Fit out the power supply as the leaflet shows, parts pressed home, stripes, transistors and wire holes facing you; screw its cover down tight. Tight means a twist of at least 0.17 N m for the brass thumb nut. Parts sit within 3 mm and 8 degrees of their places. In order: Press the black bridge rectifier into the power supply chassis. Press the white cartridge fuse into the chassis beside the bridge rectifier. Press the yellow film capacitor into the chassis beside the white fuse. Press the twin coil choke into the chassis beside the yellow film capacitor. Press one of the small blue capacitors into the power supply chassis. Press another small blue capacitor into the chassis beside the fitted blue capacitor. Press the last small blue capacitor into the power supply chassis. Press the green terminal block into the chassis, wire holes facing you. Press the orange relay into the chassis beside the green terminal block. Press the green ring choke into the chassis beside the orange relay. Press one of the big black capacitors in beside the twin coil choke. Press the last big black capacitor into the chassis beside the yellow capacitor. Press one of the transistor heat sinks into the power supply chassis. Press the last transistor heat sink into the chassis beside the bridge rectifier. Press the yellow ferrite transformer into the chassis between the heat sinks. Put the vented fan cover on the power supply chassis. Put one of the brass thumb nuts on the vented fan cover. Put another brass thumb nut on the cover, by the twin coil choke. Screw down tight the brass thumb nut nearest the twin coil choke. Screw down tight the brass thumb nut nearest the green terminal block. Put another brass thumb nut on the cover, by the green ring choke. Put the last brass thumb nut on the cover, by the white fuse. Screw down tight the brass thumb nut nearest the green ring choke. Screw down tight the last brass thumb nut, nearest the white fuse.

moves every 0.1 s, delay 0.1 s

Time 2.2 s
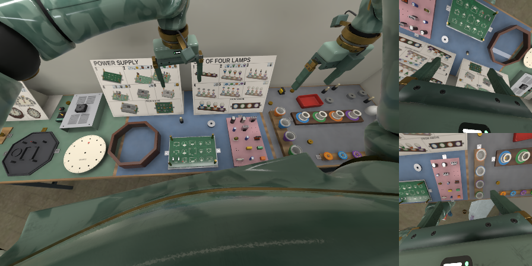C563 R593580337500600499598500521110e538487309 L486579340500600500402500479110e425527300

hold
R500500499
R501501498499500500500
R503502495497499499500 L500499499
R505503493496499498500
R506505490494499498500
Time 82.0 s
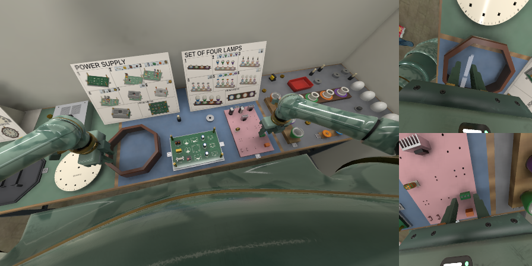C563 R582649327500600500598500521037e625566275 L412630290500600500478500598023e369561233

R499513500
R499512500
R499509500500499500477
hold
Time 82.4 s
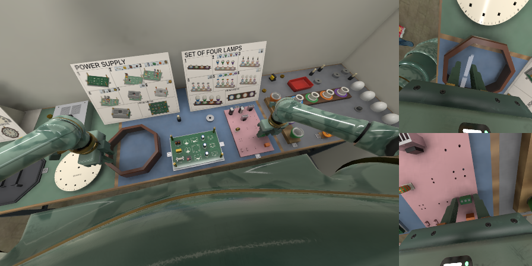C563 R582654327500600500598500521036e624569275 L412630290500600500478500598023e369561233

R500501500
hold
R500500500
R500495500
R500487500
R500476500
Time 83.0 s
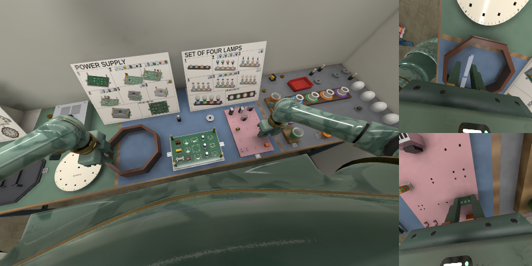C563 R582654327500600500598500522025e623570275 L412630290500600500478500598023e369561233

R498468499
R487460494
R472459489
R455472482
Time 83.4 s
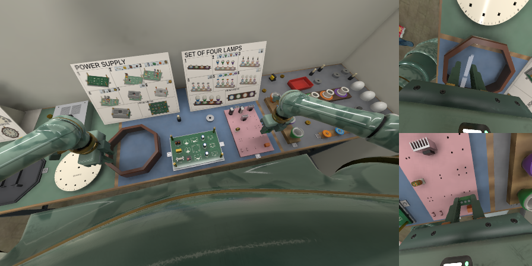C563 R580642326500600501598500521025e627563276 L412630290500600500478500598023e369561233

R443489478499500500500
R438499476
R437500476
R436500476
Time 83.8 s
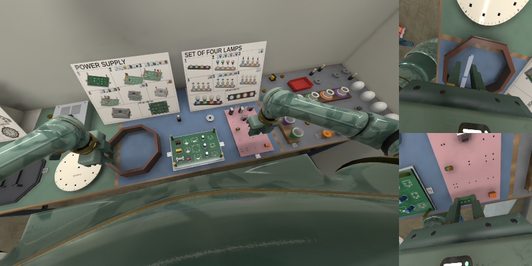C563 R559635318500600500598500521025e620570281 L412630290500600500478500598023e369561233

R438500476e454536517
R437500475
R441503477
R455516483
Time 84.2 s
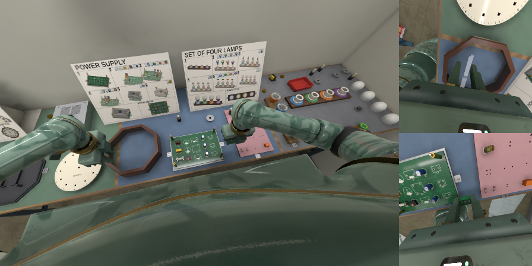C563 R533635308500600500598500521025e602585288 L412630290500600500478500598023e369561233

R473529489
R489531494
R497523498
R501512500
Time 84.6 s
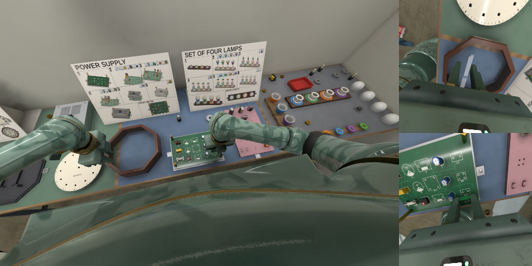C563 R519644302500600500598500521025e590593288 L412631290500600500478500598023e370561233

hold
R501501500
hold
hold
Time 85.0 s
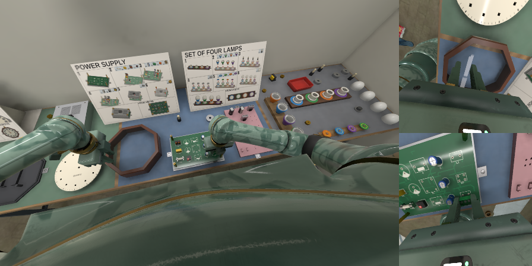C563 R519647302500600500598500521025e590594286 L412631290500600500478500598023e369561233

hold
R500504500
R501508500
R501510500
R500509500
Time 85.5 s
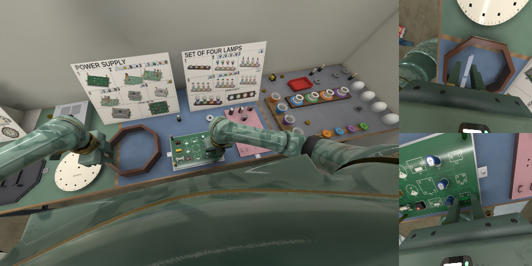C563 R519650302500600500598500521025e590595286 L412631290500600500478500598023e369561233

R500508500
R500507499
R500506499
R500506500
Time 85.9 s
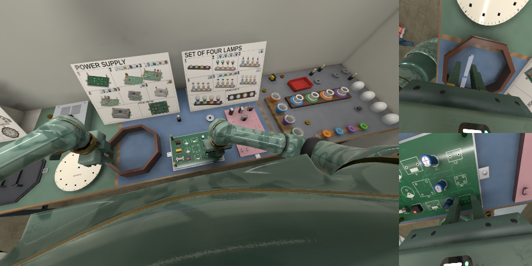C563 R519653302500600500598500522025e589596285 L412631290500600500478500598023e369561233

R500506500
R500507500
R500505500
R501501500
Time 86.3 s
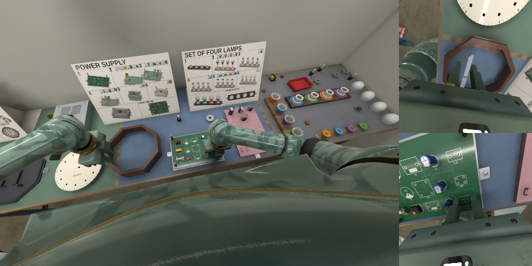C563 R519654303500600500598500521025e589596285 L412631290500600500478500598023e369561234

hold
hold
hold
R500500500
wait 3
R500500500500500500510
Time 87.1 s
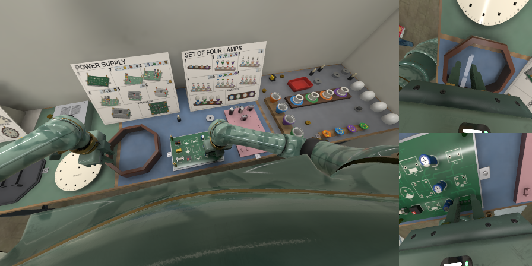C563 R519654303500600500598500521025e589596284 L412630290500600500478500598023e369561233

R500500500500500500505
hold
hold
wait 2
R500496500
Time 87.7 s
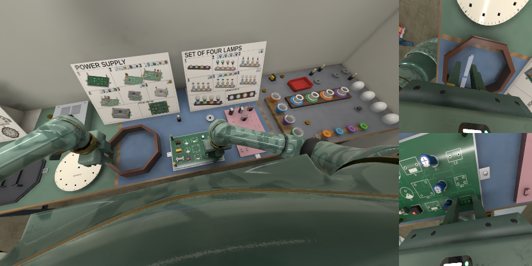C563 R519654303500600500598500521030e589596284 L412630290500600500478500598023e369561233

R500488500
R501477500
R501464499
R508458501
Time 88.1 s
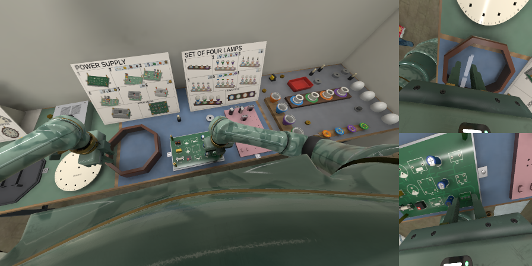C563 R519647302500600500598500521030e590595286 L412631290500600500478500598023e369561233

R528465504
R548479508500500499503
R561494510
R567503510e555468473
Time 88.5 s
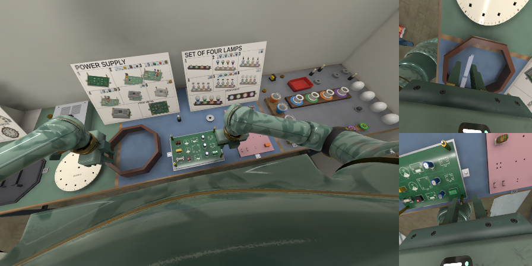C563 R532635305500600501598500521033e600586289 L412631290500600500478500598023e369561233

R569506510499501500500
R567505511
R567506511
R564511511
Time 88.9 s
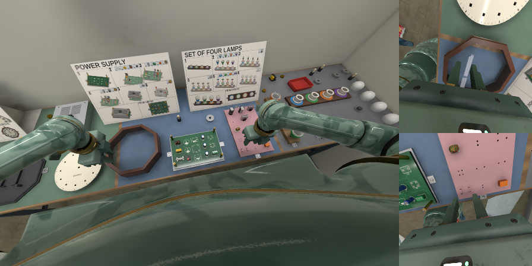C563 R560637309500600500598501521033e622571278 L412630290500600500478500598023e369561233

R554520509
R542524507
R528521504
R517514503
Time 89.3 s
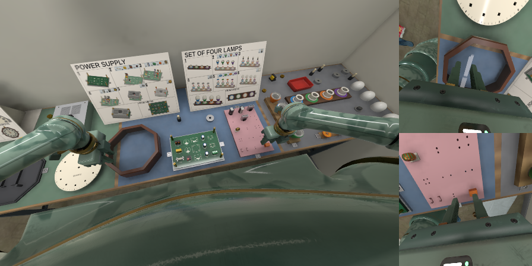C563 R581645313500600499598500521033e630557272 L412630290500600500478500598023e369561233

hold
hold
hold
hold
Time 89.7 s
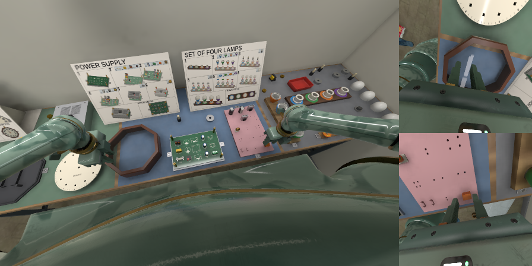C563 R584648313500600500598500521033e631557272 L412630290500600500478500598023e369561233

R500500500
hold
R501503499
R502506499
R502511499500499500500
R502514499
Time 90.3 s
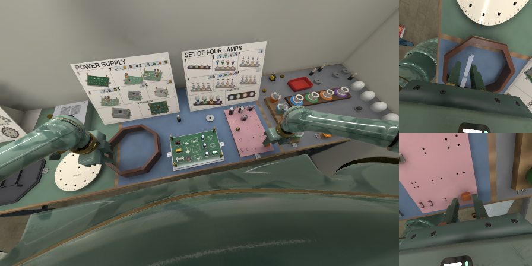C563 R585650313500600500598500521033e631557271 L412630290500600500478500598023e369561233

R501514499
R500510499500500500477
R500505499
hold
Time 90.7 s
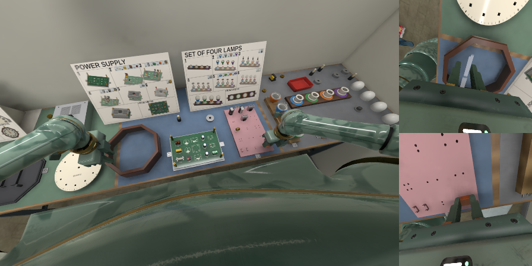C563 R585654313500600500598500521021e629561271 L412630290500600500478500598023e369561233

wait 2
R500498499
R500492499
R500481500
R499472500
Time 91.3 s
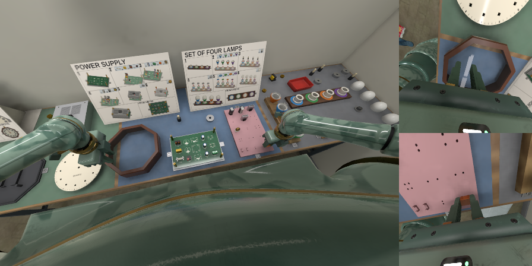C563 R585653313500600500598500521021e630560271 L412630290500600500478500598023e369561233

R488463500
R474458500
R456469500
R442486500
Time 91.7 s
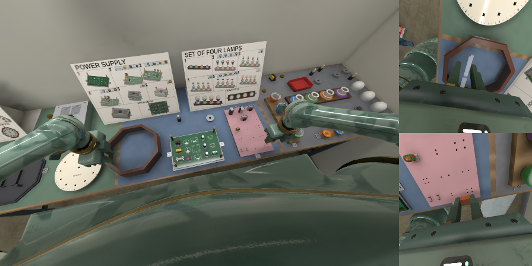C563 R580639313500600500598500521021e631553273 L412630290500600500478500598023e369561233

R434498500
R432500501
R432501501
R433500500
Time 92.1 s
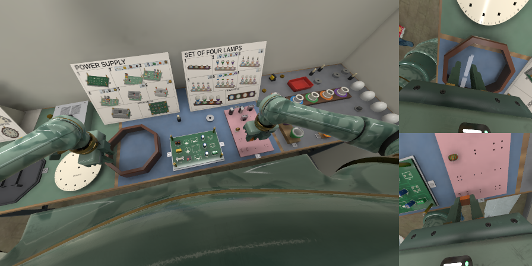C563 R555636313500600500598500521021e619573281 L412630290500600500478500598023e369561233

R433500500
R434501500e441528524
R447511500e450524511
R463524499
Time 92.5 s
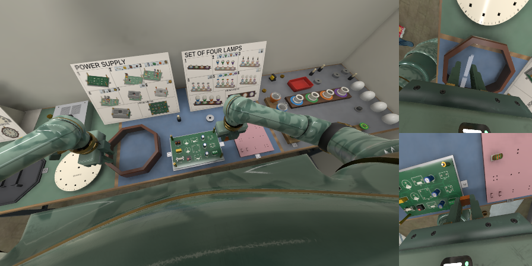C563 R527636313500600500598500521021e596587292 L412630290500600500478500598023e369561233

R481528499
R494523500
R501514500
R502506500
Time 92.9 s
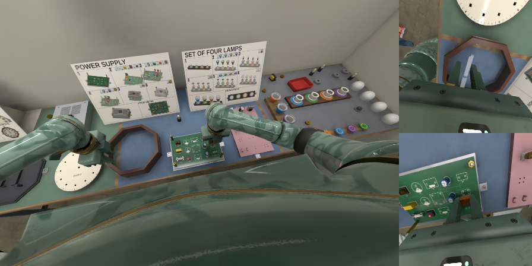C563 R516646313500600500598500521021e585593291 L412630290500600500478500598023e369561233

hold
hold
hold
R500503500
R500507500
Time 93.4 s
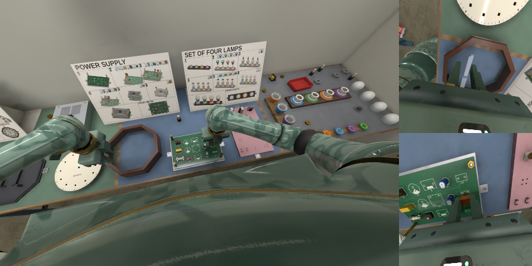C563 R517648313500600500598500521021e586594290 L412630290500600500478500598023e369561233

R500509500
R501509500
R501508500
R500507500
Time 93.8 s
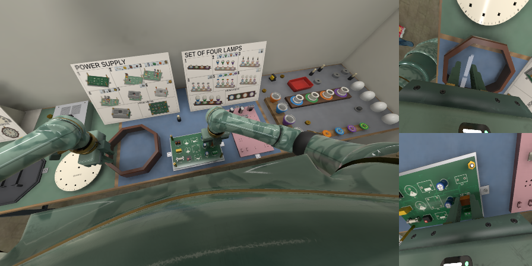C563 R517651313500600500598500521021e585595289 L412630290500600500478500598023e369561233

R501506499
R501507499
R501509499
R501509499
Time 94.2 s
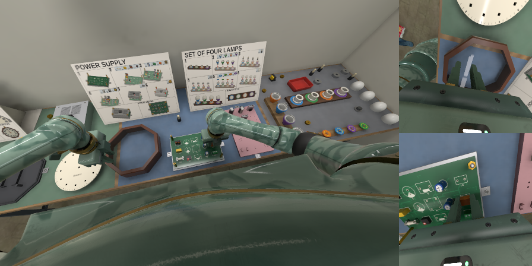C563 R517653314500600500598500521021e585595289 L412630290500600500478500598023e369561233

R501505499
R501501499
hold
R501500499
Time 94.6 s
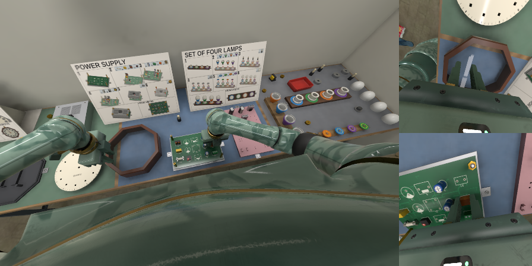C563 R517653313500600500598500521021e585595289 L412631290500600500478500598023e369561233

hold
hold
R501500499500500499510
R500500499500500499505
R500499500
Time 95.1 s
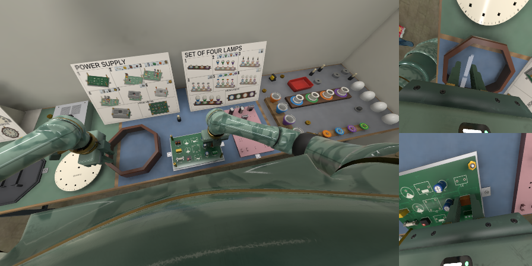C563 R517653313500600500598500521031e585595288 L412630290500600500478500598023e369561233

hold
hold
R500499500
R500492500
R500480500
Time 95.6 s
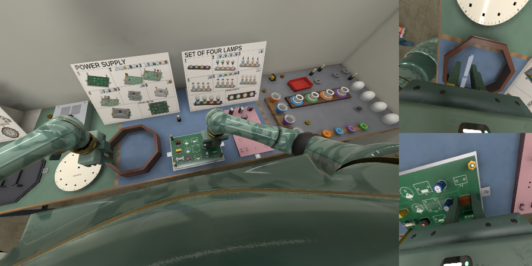C563 R517653313501600500598499521026e585595289 L412630290500600500478500598023e369561233

R506469503
R516462509
R529468518499500500510
R540484526
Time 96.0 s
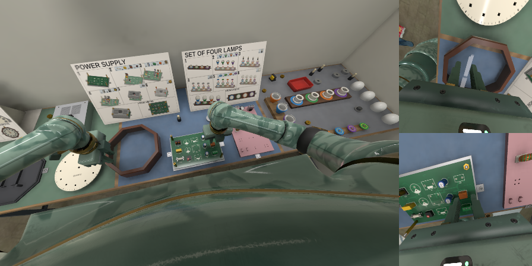C563 R520642315500600500598499521026e589591292 L412630290500600500478500598023e370561233

R548496531
R550501531500501500500e530486490
R545505528
R537512523
